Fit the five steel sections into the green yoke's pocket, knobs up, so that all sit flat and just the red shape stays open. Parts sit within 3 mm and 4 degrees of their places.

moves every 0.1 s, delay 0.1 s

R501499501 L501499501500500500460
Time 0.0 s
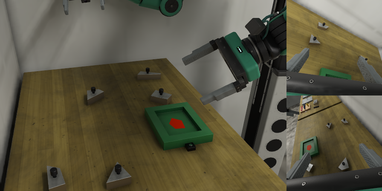C529 R452555495515547413401512489110e529562566 L529572397413549497476463589110e593474341

L500500502500500500460
L499501503500501500460
L494505507499503499470
L486511513498505499500
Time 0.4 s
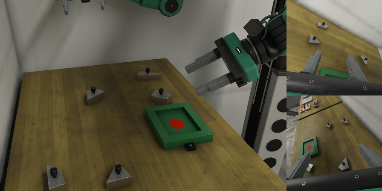C529 R452555495515548413401512489110e529562565 L529573398413550498477463590048e594474341

L478518520497507498500
L471523525497508498500
L468524529496510497500
L467523532496511497500
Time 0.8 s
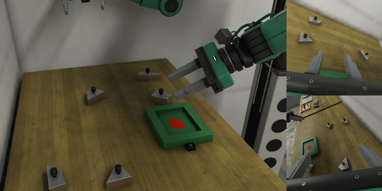C529 R452555494515548413401512489110e529562565 L518582407415552505485467593046e600490342

L466521535496511497500
L467520536496511497500
L468518536495511498500
L469516535495511498500
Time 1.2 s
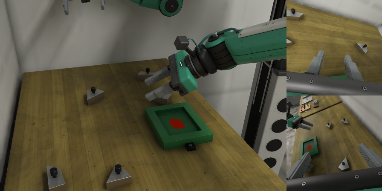C529 R452555495515548413401512489110e529562565 L502591421419557515499474597046e601514349

L470514536495511498500
L471513535495511498500
L473512535495511498500
L474511534495511498500
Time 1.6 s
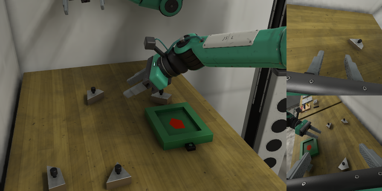C529 R452555495515548413401512489110e529562565 L488598437424560523515481597046e588530356

L475510534495511498500
L476509534495511499500
L478508533495511499500
L478507532495510499500
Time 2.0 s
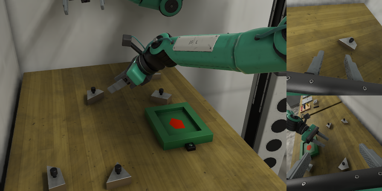C529 R452555495515548413401512489110e529562565 L477603452430564531531488594046e572537363

L479506531495510499500
L480506531495511499500
L481506529495511500500
L482506528496510500500
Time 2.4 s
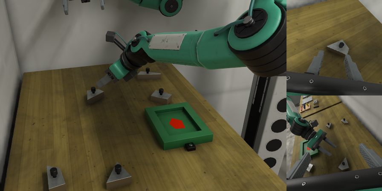C529 R452555495515548413401512489110e529562565 L467606465436567537545495589046e555539371

L485504524496509500500
L488503519496508500500
L492502513497505500500
L497500508499503500500
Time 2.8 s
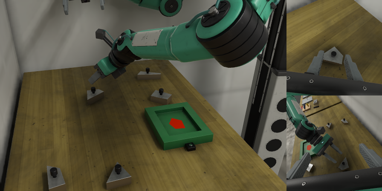C529 R452555495515548413401512489110e529562565 L461608474441570540556500583046e542538378

hold
L501499501
hold
hold
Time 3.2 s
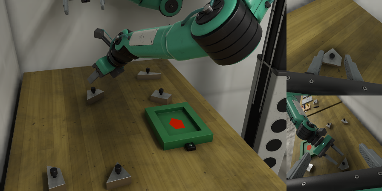C529 R452555495515548413401512489110e529562565 L460608475441570541558500582046e540537379

hold
hold
L502498501
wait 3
L500502501
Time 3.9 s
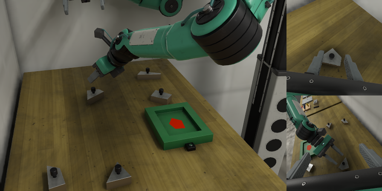C529 R452555495515547413401512489110e529562565 L460608476441570541558500582046e540537379

L498507502
L496513503
L495517504
L495518504
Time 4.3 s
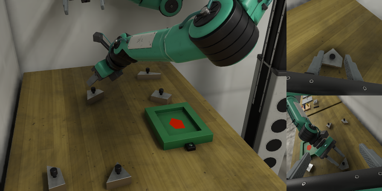C529 R452555495515548413401512489110e529562565 L459612476441570541558500582046e540538381

L495517504500500501492
L496514503
L498510502500500500489
L499506501
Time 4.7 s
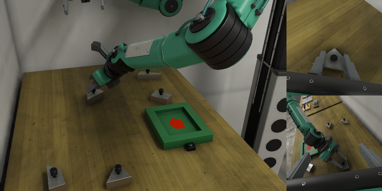C529 R452555495515547413401512489110e529562565 L456620478441569541558501582030e539542386

L500503500
hold
L501499501
L501499501500500500470
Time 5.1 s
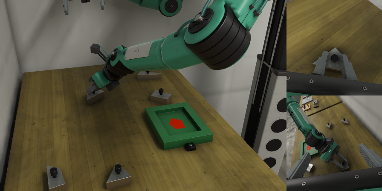C529 R452555495515547413401512489110e529562565 L456621478441570541558500582030e539543387

hold
hold
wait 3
L504495499500498500500
L510489497500496500500
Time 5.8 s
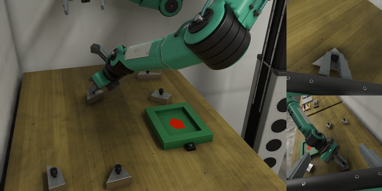C529 R452555495515547413401512489110e529562565 L456621478441570541558500582016e539543387

L521478492500493501500
L534471485500489501500
L545476481500485500500
L550485479500482500500
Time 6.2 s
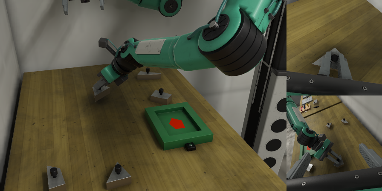C529 R452555495515547413401512489110e529562565 L464614474437570534548501588016e547544381

L551492479501481501500e549515491
L550496478501481501500e549514494
L550499478500481500500e545510495
L551499478500481500500e541507496
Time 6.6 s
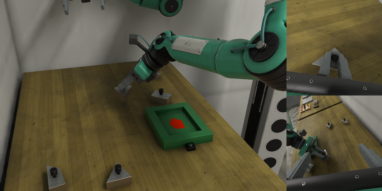C529 R452555495515547413401512489110e529562565 L486610464430570516523500597016e568549376

L552499478500481501500e540504497
L552500478500481501500
L552501478500481500500
L551502479500482500500
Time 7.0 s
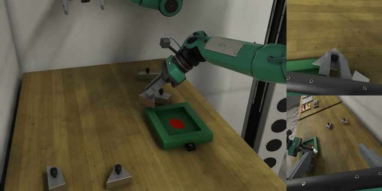C529 R452555495515547413401512489110e529562565 L507611454428570496494500600016e586551374

L547502481500483501500
L540502484500485501500
L527501490500490500500
L515500495499495500500
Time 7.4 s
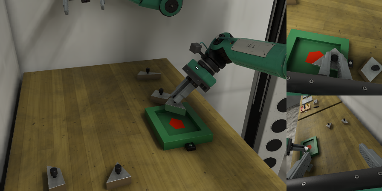C529 R452555495515548413401512489110e529562565 L528612444432569478468499595016e601550374

hold
hold
hold
L502498501
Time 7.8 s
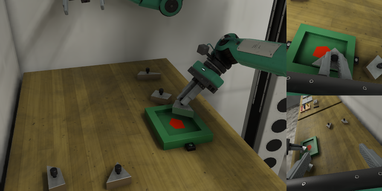C529 R452555495515548413401512489110e529562565 L530613443433570475465500594016e602551374

hold
hold
L501500502
L501502503
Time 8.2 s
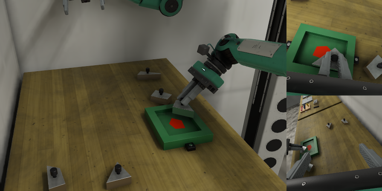C529 R452555495515548413401512489110e529562565 L531613443432569475466500594016e602550374

L502502503
L502501502
L502502501
L501503501
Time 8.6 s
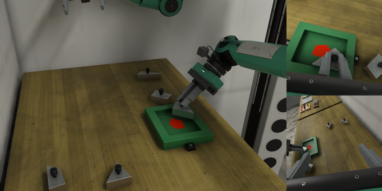C529 R452555495515548413401512489110e529562565 L531615444432569475466500594016e602551374

L502504501
L502504502
L502503502
L502502502
